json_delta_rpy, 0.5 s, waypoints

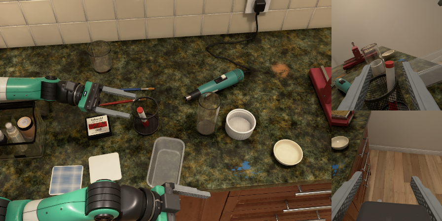R 535 -200 1111, 84 0 -54, 0 -100 0, 80. L 371 155 1047, 94 -34 1, -33 -91 -27, 50. Base. Camera 422 -465 1896, 5 57 -82, 100 -9 0

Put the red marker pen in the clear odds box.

{"right": {"position": {"x": 0.1, "y": 0.0, "z": 0.0}}, "left": {"position": {"x": 35.2, "y": -13.7, "z": -15.9}, "rotation": {"roll": 0.1, "pitch": 0.3, "yaw": 0.0}}, "base": {"forward": -0.1, "left": 0.0, "turn_left": 0.0}}
